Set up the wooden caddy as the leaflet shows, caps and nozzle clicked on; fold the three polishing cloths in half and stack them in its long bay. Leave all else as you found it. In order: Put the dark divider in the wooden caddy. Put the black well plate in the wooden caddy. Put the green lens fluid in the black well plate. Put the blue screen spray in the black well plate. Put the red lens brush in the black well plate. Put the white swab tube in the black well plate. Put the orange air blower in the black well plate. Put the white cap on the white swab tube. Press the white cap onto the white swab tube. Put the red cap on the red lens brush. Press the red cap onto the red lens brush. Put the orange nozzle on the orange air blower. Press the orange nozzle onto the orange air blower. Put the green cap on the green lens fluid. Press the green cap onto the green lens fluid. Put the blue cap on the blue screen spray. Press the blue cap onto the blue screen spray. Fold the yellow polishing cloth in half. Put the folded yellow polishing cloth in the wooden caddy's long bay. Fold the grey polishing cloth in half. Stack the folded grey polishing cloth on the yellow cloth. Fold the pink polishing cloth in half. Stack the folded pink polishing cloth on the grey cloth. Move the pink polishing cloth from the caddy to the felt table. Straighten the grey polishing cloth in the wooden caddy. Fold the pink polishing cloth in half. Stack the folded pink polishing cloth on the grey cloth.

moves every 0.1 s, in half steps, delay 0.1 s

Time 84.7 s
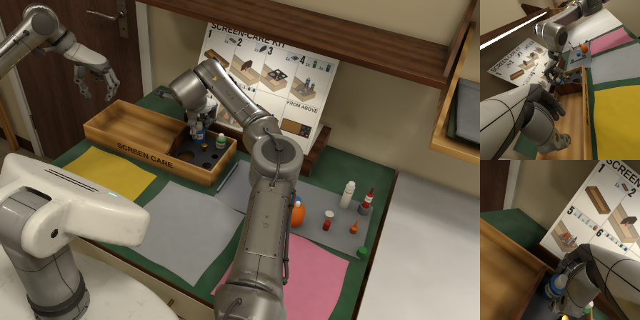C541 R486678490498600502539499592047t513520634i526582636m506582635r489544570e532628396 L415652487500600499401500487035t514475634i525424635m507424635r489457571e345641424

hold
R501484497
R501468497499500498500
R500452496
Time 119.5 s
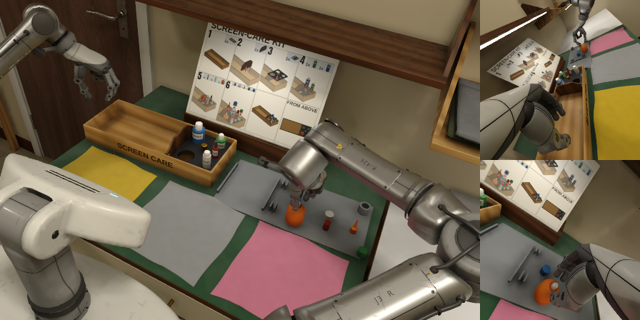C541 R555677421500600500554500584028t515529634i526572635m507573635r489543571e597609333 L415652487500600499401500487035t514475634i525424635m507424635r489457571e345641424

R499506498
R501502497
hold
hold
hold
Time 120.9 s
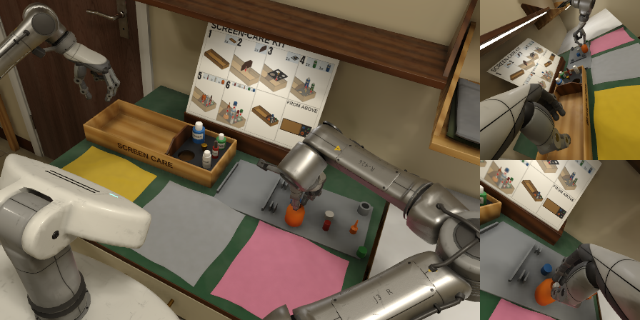C541 R555678421500600500554500584010t516537634i526561636m507564635r489543571e597609334 L415652487500600499401500487035t514475634i525424635m507424635r489457571e346641424

Ri500494500
Rt500504499i500499499m500499500
Rt501509498i499498498m500497499r500501497
Rt501510498i499498498r500500497
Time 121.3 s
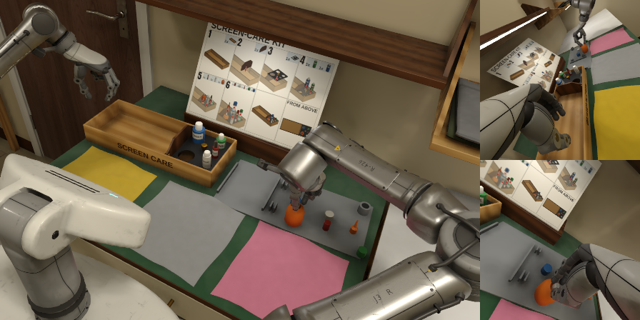C541 R555678421500600500554500584008t516537634i526559635m507564635r489544571e597609334 L415652487500600499401500487035t514475634i525424635m507424635r489457571e346641424

Rt500508498i499495498m500497499r500500497
Rt500506498i498494498r500500497
Rt500503499i498495498m500499500r500500497
Rt500502500m500501501r500500497
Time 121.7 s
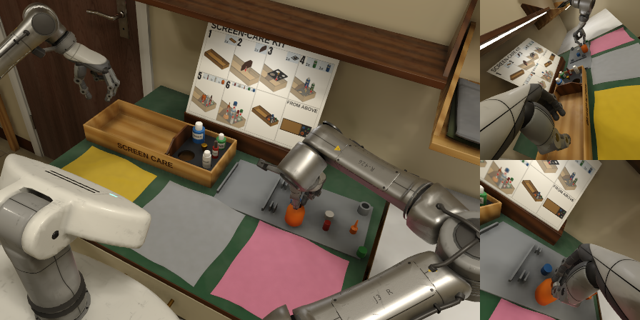C541 R555678421500600500554500584006t517539634i526560636m507561634r489544567e597609334 L415652487500600499401500487035t514475634i525424635m507424635r489457571e346641424

R501496497t500503500r500501497
R501492497t500503499i500496499
R501484497t500504499i500496499
R499476498t500505499m500499500
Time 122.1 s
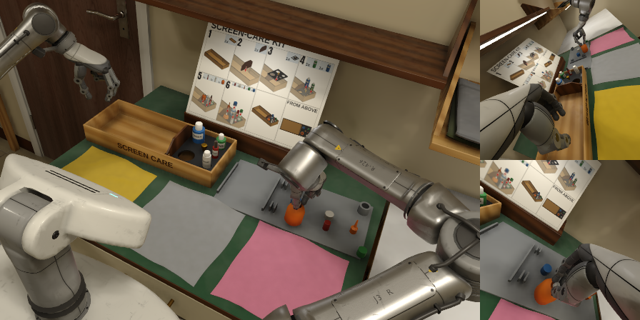C541 R555676421500600500554500584006t517538634i526559635m507562635r489545564e597609333 L415652487500600499401500487035t514475634i525424635m507424635r489457571e346641424

R499476498t499504499i499496499
R499482498t499505499
R501490497t499505499i499495499
Rt499505499
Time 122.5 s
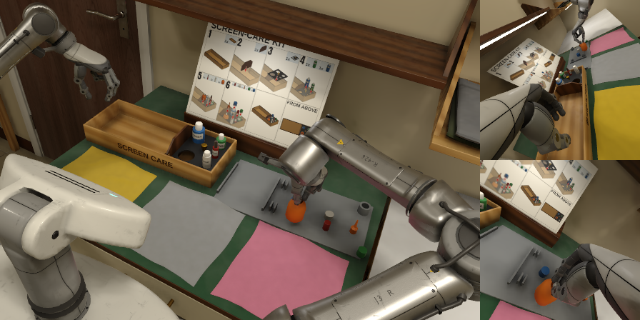C541 R555673421500600500554500584005t517539634i526559636m507561635r489545564e597608333 L415652487500600499401500487035t514475634i525424635m507424635r489457571e346641424

Rt499505499m500499500
Rt499505498i499494498
Rt499506498m500498499
R496494500t499506498
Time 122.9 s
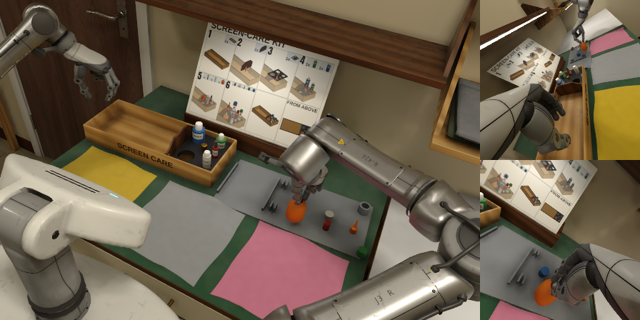C541 R555673421500600500554500584004t517539634i527558636m507560635r489545564e597608332 L415652487500600499401500487035t514475634i525424635m507424635r489457571e346641424

R485490505t499506499
R473482508t499506498
R463478510t499506498
R456474514t499506498
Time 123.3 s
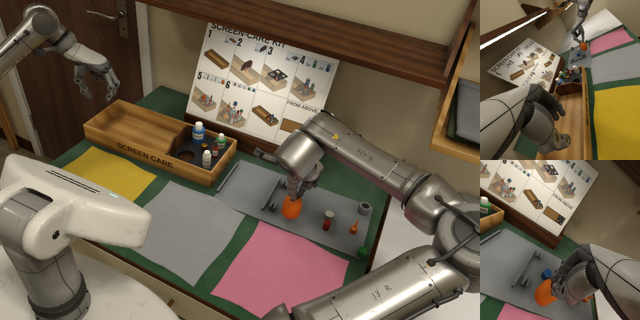C541 R551670423500600500554500584003t517539634i527558636m507560634r489545564e595607335 L415652487500600499401500487035t514475634i525424635m507424635r489457571e346641424

R452472515t499506498i498494498
R450468516t499506498r500501499
R450468516t500507498
R448472517t500508498m500499500
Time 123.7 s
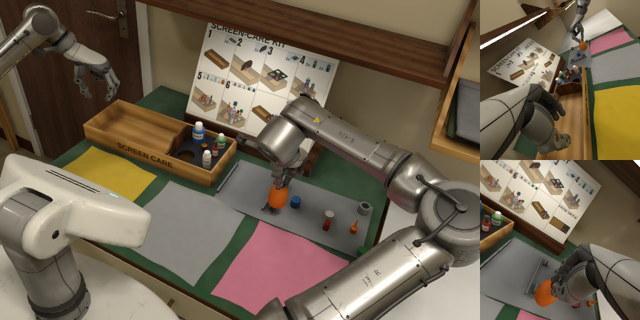C541 R540664427500600500554500584003t517539634i527558636m507560634r489546563e589603345 L415652487500600499401500487035t514475634i525424635m507424635r489457571e346641424

R448478517t500508498i498494498m500498500r500500499
R447486518t500508498i498493498
R446492520t500508497r500501498e460488547
R446494520t500509497
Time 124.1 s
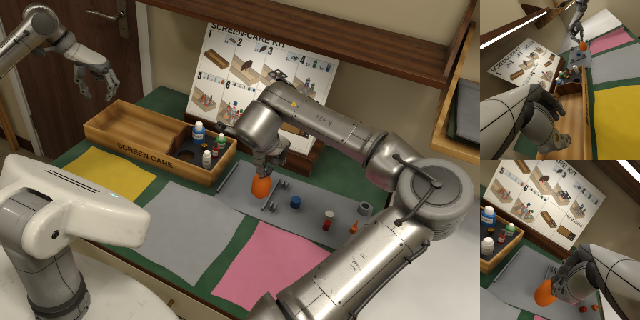C541 R528661431500600500554500584003t517539634i527558636m507559634r489546562e582600354 L415652487500600499401500487035t514475634i525424635m507424635r489457571e346641424

R446496520t500509497
R444498521t499509498m499498499
R444500521t499509498i497493497
R444498521t499510497
